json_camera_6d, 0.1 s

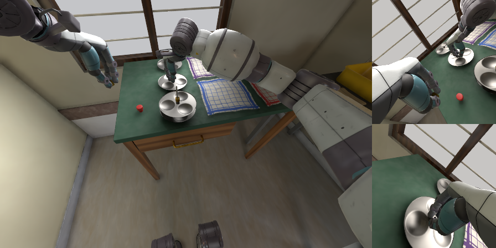R -73 -245 666, 0 59 80, -41 -74 54, 3, tips 22 49 152, 33 68 153, 8 75 154. L -257 -148 415, 1 59 81, -3 81 -59, 6, tips 22 -43 153, 34 -68 154, 9 -71 154. Base. Head -14 54. Camera 1228, 0 -59 -81
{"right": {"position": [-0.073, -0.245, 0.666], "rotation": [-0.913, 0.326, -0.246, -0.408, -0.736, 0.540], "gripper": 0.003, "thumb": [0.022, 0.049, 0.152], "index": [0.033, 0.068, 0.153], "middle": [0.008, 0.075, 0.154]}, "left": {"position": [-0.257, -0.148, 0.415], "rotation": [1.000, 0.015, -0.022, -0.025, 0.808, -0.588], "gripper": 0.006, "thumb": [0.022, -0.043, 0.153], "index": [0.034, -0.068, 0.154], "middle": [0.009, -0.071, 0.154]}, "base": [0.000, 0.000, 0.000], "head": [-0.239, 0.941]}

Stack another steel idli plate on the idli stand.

{"right": {"position": [-0.073, -0.254, 0.652], "rotation": [-0.913, 0.326, -0.246, -0.408, -0.736, 0.540], "gripper": 0.000, "thumb": [0.021, 0.060, 0.148], "index": [0.032, 0.065, 0.152], "middle": [0.008, 0.068, 0.151]}, "left": {"position": [-0.257, -0.148, 0.415], "rotation": [1.000, 0.015, -0.022, -0.025, 0.808, -0.588], "gripper": 0.000, "thumb": [0.024, -0.061, 0.147], "index": [0.031, -0.057, 0.150], "middle": [0.009, -0.063, 0.150]}, "base": [0.000, 0.000, 0.000], "head": [-0.239, 0.941]}
